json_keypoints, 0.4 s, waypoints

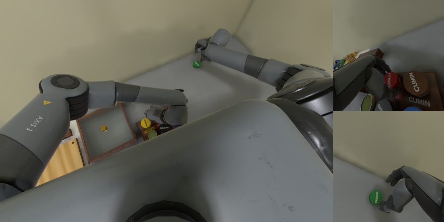R 586 -442 91, -1 0 -100, 98 -18 -1, 59, tips 17 9 124, 27 84 125, 6 84 125, -13 40 66. L 336 -69 60, 2 1 -100, -74 -67 -2, 45, tips 16 -15 123, 26 -77 125, 6 -76 124, -14 -43 56. Base. Head -23 69. Camera 101 -22 748, 33 -14 -93, -39 -92 0
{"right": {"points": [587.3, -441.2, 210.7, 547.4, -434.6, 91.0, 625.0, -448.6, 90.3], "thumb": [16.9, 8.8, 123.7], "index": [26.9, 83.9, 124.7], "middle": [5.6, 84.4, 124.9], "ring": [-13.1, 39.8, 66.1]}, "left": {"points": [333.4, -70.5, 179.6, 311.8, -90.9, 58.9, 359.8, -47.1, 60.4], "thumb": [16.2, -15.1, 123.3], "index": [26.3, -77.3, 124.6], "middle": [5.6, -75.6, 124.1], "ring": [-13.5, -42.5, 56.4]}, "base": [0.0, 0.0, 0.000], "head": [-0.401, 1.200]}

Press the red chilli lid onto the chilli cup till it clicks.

{"right": {"points": [587.0, -439.7, 200.6, 547.7, -444.1, 80.7, 625.8, -436.4, 80.5], "thumb": [16.9, 8.6, 123.7], "index": [27.1, 83.9, 124.7], "middle": [5.6, 85.2, 124.9], "ring": [-13.3, 39.9, 65.8]}, "left": {"points": [334.3, -70.3, 188.7, 309.6, -93.8, 68.1, 362.5, -45.0, 69.3], "thumb": [16.0, -10.1, 123.4], "index": [26.9, -83.3, 124.6], "middle": [5.6, -81.2, 124.2], "ring": [-13.5, -42.1, 58.4]}}
